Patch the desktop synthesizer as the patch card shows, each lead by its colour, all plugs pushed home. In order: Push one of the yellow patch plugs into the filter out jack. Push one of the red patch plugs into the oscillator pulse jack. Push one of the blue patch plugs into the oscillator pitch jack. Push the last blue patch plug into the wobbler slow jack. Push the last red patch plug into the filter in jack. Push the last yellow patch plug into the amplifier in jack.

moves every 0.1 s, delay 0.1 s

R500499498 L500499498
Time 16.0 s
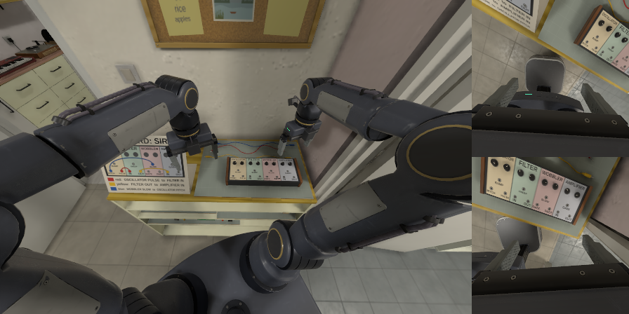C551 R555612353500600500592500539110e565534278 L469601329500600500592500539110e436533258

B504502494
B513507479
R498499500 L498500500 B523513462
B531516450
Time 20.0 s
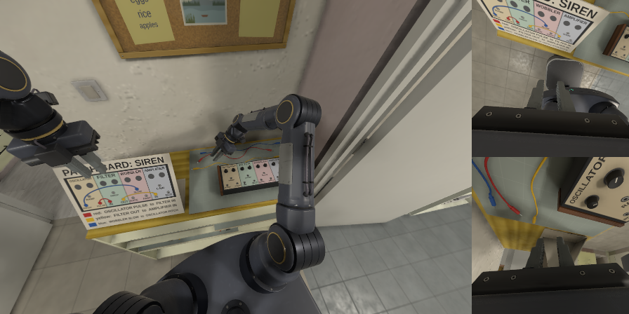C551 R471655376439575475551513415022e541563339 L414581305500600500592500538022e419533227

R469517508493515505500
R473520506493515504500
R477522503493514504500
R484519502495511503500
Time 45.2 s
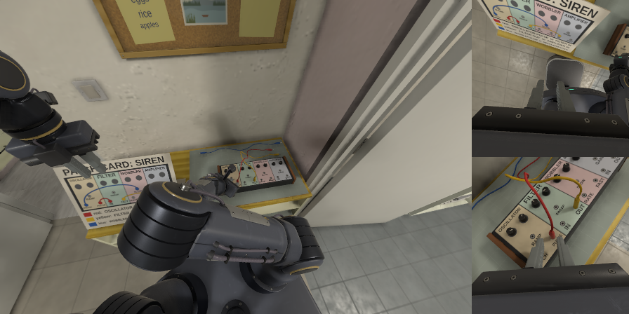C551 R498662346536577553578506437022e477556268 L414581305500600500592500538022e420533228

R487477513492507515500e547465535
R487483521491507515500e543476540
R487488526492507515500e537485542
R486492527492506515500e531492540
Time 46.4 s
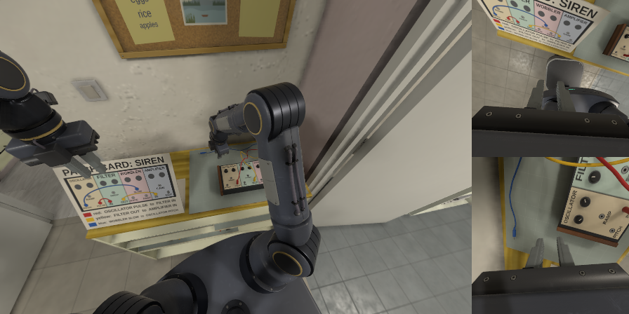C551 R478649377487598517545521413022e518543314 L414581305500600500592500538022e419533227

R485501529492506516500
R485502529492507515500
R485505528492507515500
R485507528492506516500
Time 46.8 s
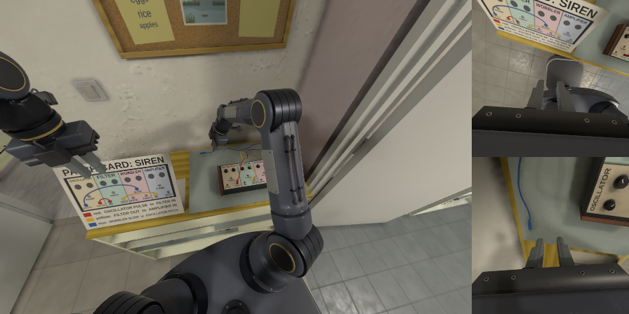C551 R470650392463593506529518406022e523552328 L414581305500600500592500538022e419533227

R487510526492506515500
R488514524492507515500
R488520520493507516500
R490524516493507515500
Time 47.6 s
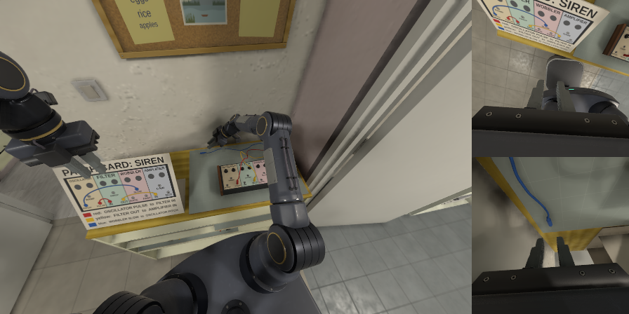C551 R460666408428569497507503400022e531583350 L414581305500600500592500538022e419533227

R497507499
hold
R500499499500500500500
R500499499
R499500499
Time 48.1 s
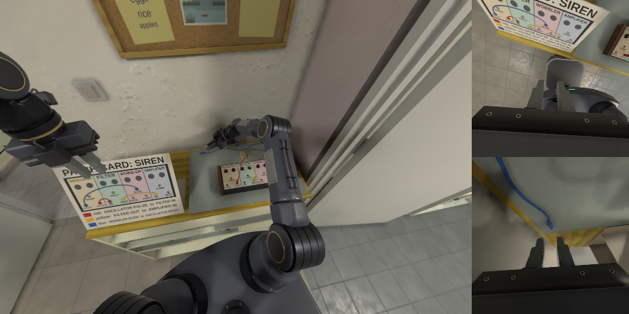C551 R459670409423564497504500400022e532588352 L414581305500600500592500538022e419533227

R491506498
R483513498
R480518499
R482520499
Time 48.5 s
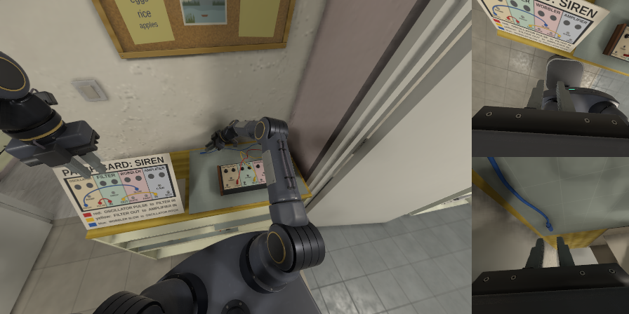C551 R455673408424564497504500400022e529591352 L414581305500600500592500538022e419533227

R487517498
R493512498
R497506499
hold
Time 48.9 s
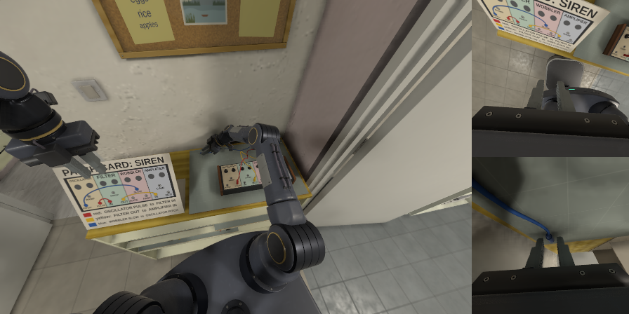C551 R449680408424564497504500400022e525598353 L414581305500600500592500538022e419533227

hold
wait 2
R501499499500499500478
hold
R500499499500500500500
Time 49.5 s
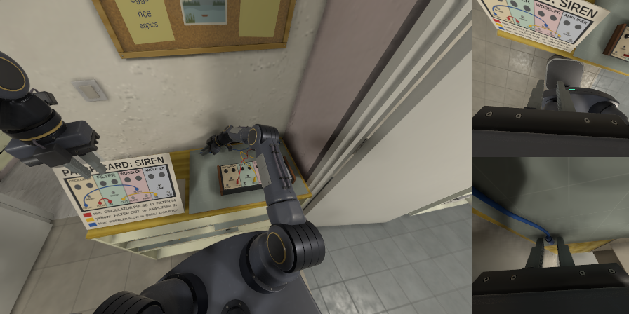C551 R449681408424564497505500400022e525599354 L414581305500600500592500538022e419533227

R500499499
hold
hold
R501497499
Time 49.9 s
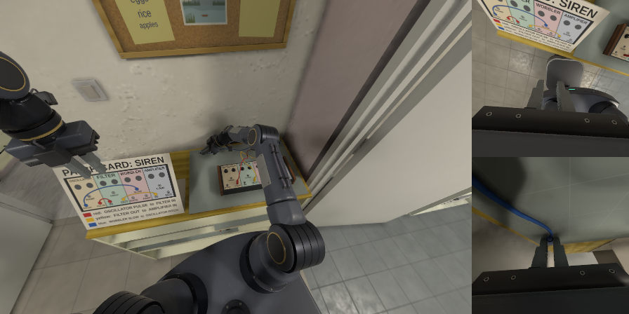C551 R449681408424564497505500400010e525599354 L414581305500600500592500538022e419533227

R501487498502498497500
R502476497504496494500
R503470495507494491500
R504467493509492489500
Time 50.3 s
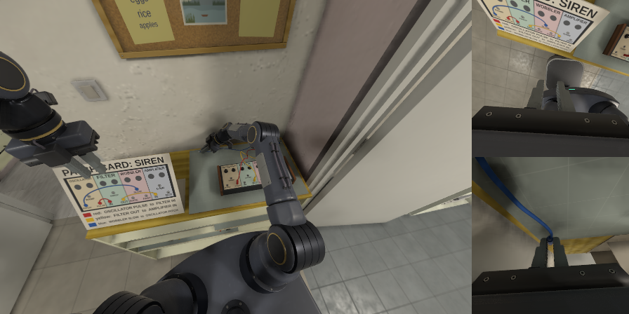C551 R449676408427568496507503400009e524593352 L414581305500600500592500538022e419533227

R504467492509491488500
R505467490509491487500
R507468489509491487500
R508468487509491487500
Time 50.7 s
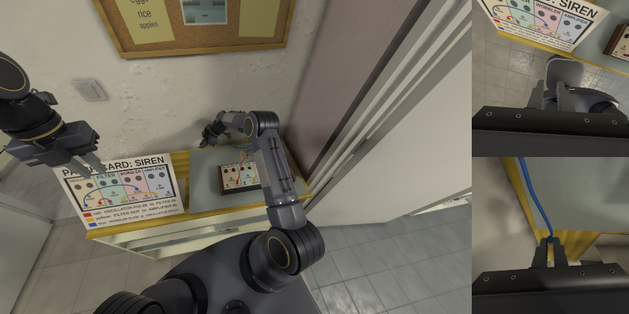C551 R451662404440580498522514403009e519577345 L414581305500600500592500538022e419533227

R510471484510491487500
R512475480510491487500
R515479477509491487500
R517483475509492487500
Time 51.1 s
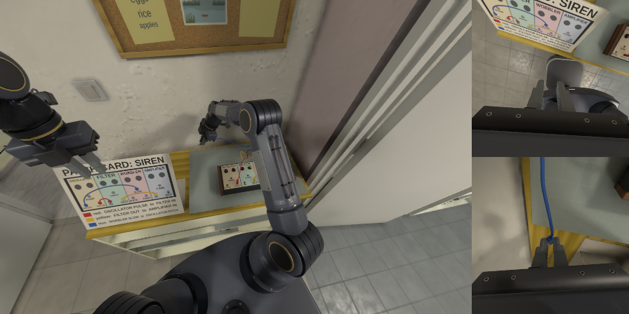C551 R455649398457590504538522410009e516562334 L414581305500600500592500538022e419533227

R518487472509491487500
R518491471509491487500
R519495471509491487500
R520497470509491487500
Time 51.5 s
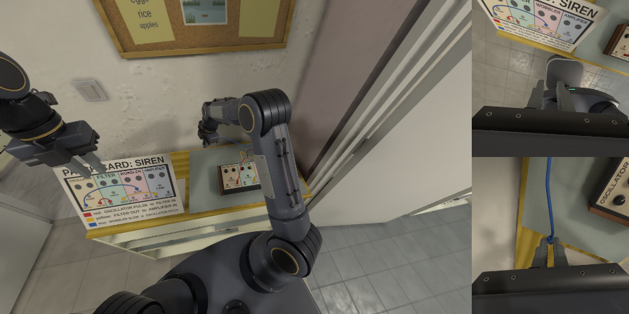C551 R463644386474596513554525420009e515549322 L414581305500600500592500538022e419533227

R520498470509492487500
R520499470510492487500
R519501470509491487500
R519502471509491487500
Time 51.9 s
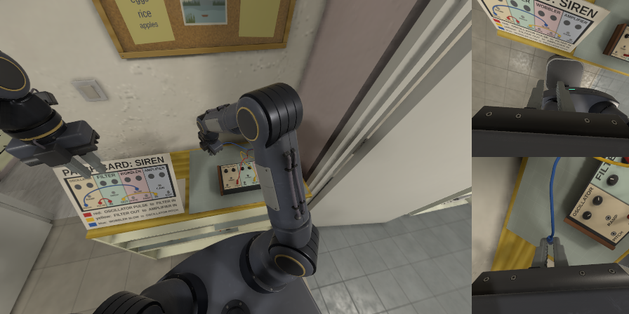C551 R471643373491596525569524432009e514541307 L414581305500600500592500538022e419533227

R520503471509491486500
R519503471509492487500
R519506471510492487500
R519509472510492487500
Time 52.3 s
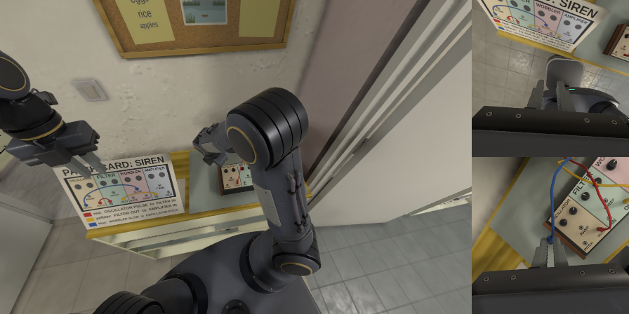C551 R480645361505593538582518445009e510537292 L414581305500600500592500538022e419533228

R518515474509491487500
R516519478509491487500
R513524483509492487500
R509526487508493489500
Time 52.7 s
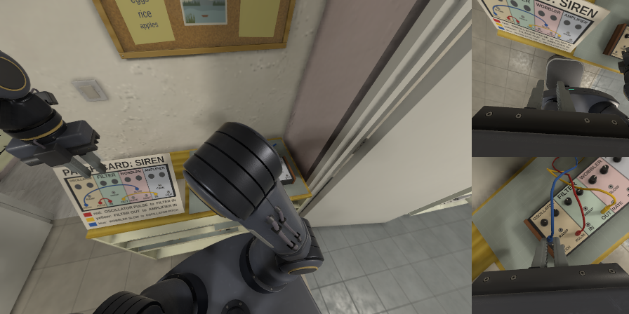C551 R487651350516584552591508459009e497540275 L414581305500600500592500538022e419533228

R506524492505495493500
R504518496503497497500
R502510498501499499500
R501503499
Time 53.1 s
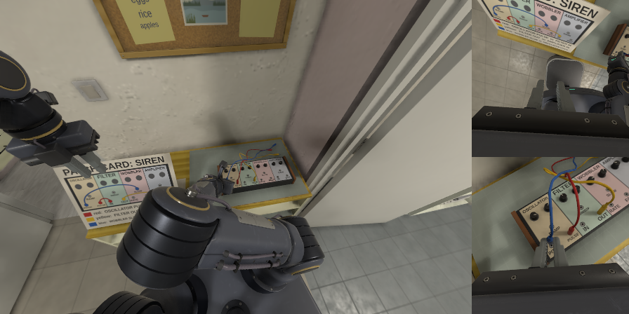C551 R490661347521576561594500466009e479554264 L414581305500600500592500538022e420533228

hold
hold
R501502500500499499500
R501504500500498498500
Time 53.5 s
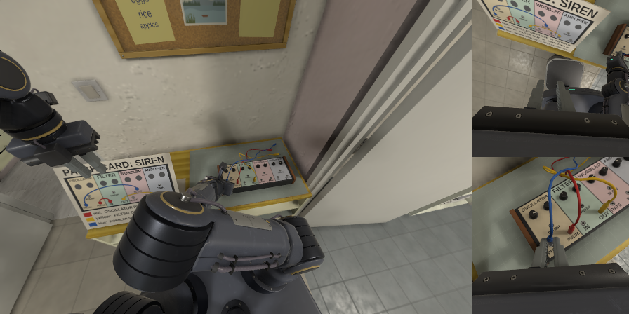C551 R490662346522576561594500466009e478555264 L414581305500600500592500538022e419533228

R501505499500498499500
R501505499
R501505499
R501505499
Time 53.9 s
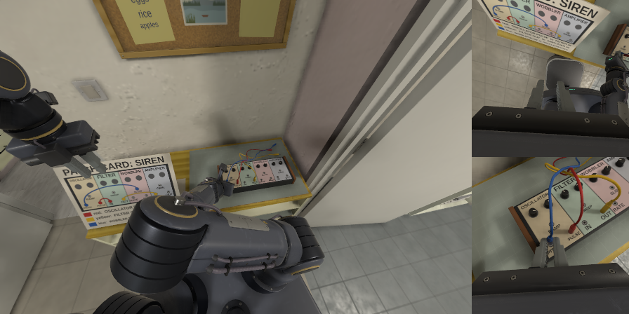C551 R490664346522576561595498469009e476557263 L414581305500600500592500538022e419533228

R501504500500500500500
hold
hold
R501505500
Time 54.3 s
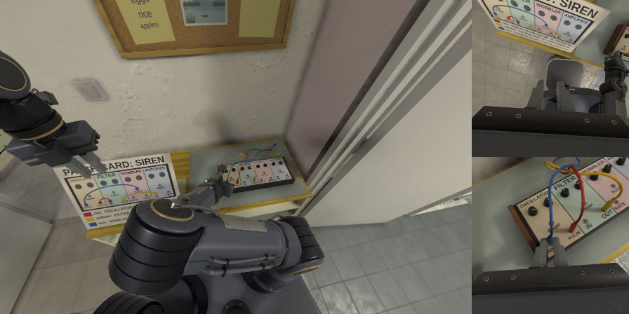C551 R490665346522576561595498469009e475559263 L414581305500600500592500538022e419533228

R501508500498500500500
R501509500
R502510500498500501500
R502512500
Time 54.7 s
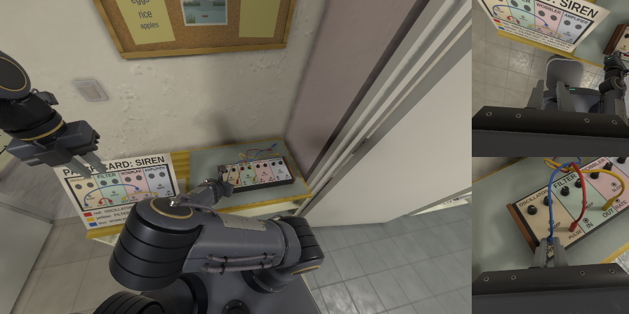C551 R489667347522576561595497468009e474560264 L414581305500600500592500538022e419533228

R502513501497499501500
R502513501496499501500
R502513501
R502512501
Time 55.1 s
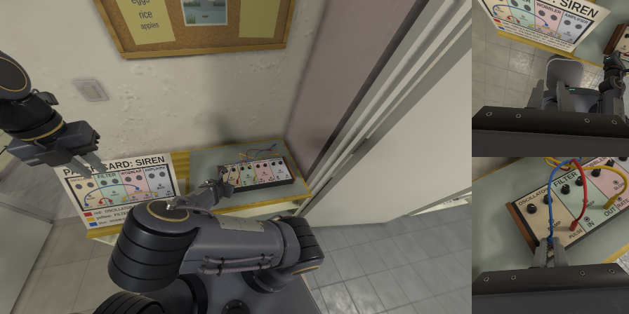C550 R490668347522576561595498469009e472561264 L414581305500600500592500538022e419533229

R502509501
R501505500498500500500
R501502500499500500500
hold
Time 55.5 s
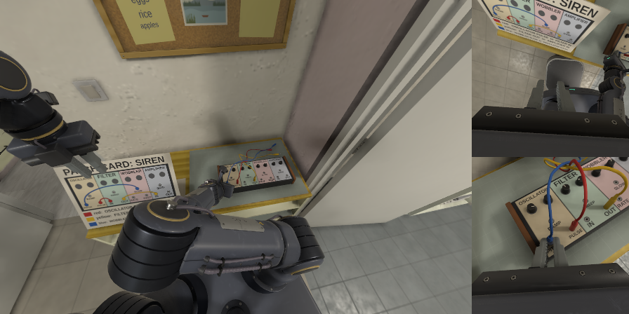C551 R489668347522576561595498469009e473561264 L414581305500600500592500538022e419533228

R501501500
hold
hold
R501501500500500500513
hold
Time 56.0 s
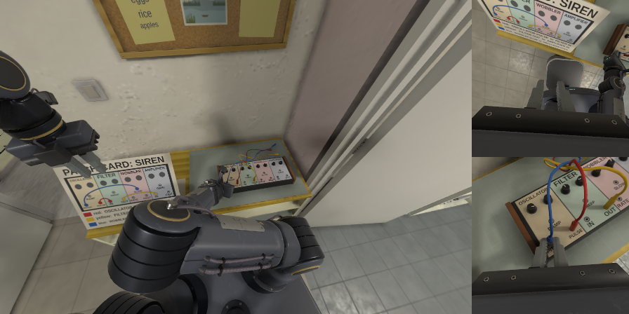C551 R489668346522576561595498469009e473561264 L414581305500600500592500538022e419533228

hold
hold
hold
hold
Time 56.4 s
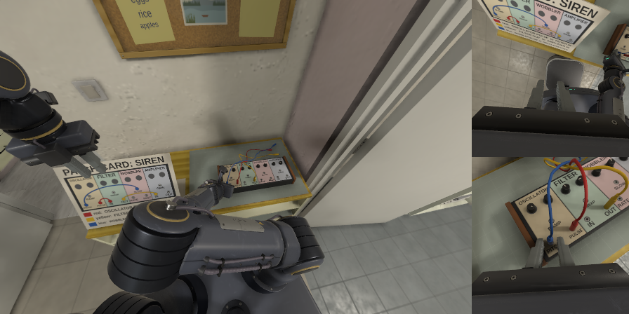C551 R489668346522576561595498469022e473561263 L414581305500600500592500538022e419533228

R500493495
R499480489499499500500e522475497
R502473489497496497500e533465502
R507473497495491493500e535466513
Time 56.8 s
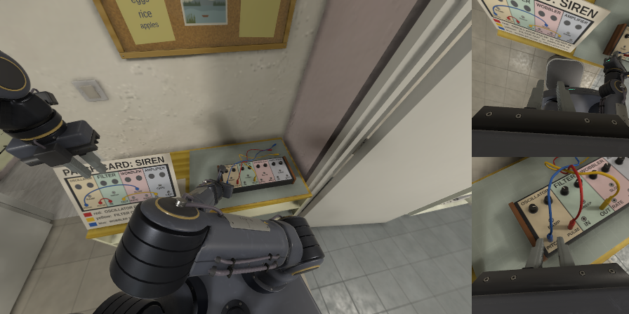C551 R489663344521577560595497470022e477556263 L414581305500600500592500538022e420533228

R511478506494488490500e533471522
R514483513493488489500e529478527
R516488516493488488500e525484529
R517491518493487489500e522488529
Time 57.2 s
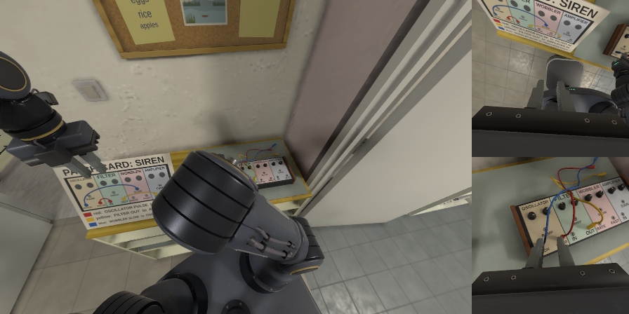C551 R494654347523579556597480488022e492543271 L414581305500600500592500538022e419533228

R518493519493487489500e521491528
R518495518493488489500e519493527
R518496519493488489500
R519496520493487489500
